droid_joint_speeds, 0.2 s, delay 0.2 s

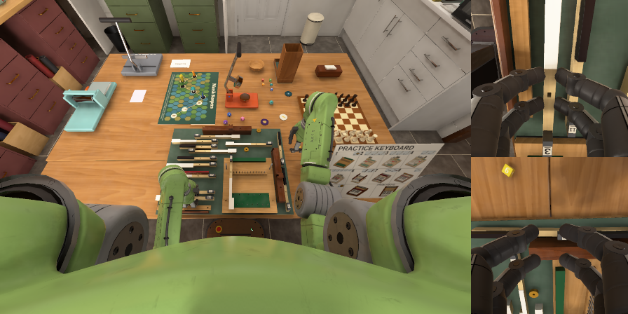R joints 12 -24 89 41 129 135 -62, 474 -279 933, 0 0 -100, -100 0 0, 21, tips 18 -18 146, 18 18 147, -18 18 147, -18 -18 147. L joints -2 -52 39 120 51 -136 -127, 250 192 852, 0 0 -100, 100 0 0, 7, tips 18 12 146, 18 -11 146, -18 -12 146, -18 11 147. Torso joints 738. Base. Head 0 63. Camera 95 0 1565, 45 0 -89, 0 -100 0

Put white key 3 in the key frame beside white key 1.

[0.00, 0.00, 0.00, 0.00, 0.00, 0.00, 0.00, 0.83, 0.000, 0.000, 0.000, 0.000, 0.000, 0.000, 0.000, 0.000, 0.000, 0.000, 0.000, 0.000, -0.59, -0.20, 0.86, -0.60, 0.07, -0.11, 1.72, 1.00, 0.000, 0.000, 0.000, 0.000, 0.000, 0.000, 0.000, 0.000, 0.000, 0.000, 0.000, 0.000, 0.000, 0.000, 0.000, 0.00, 0.00, 0.00]
